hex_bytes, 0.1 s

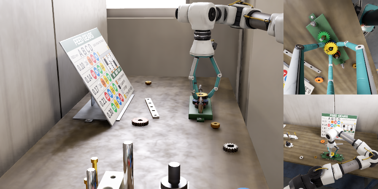R 212 373 1269, 0 100 0, 33 0 -95, 47, tips 0 -29 199, 26 15 199, -26 15 199. Base. Camera 1324, 0 28 96, 100 1 0

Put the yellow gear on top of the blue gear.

800800807800800800CE18007D380782E8218077D281B807800800800
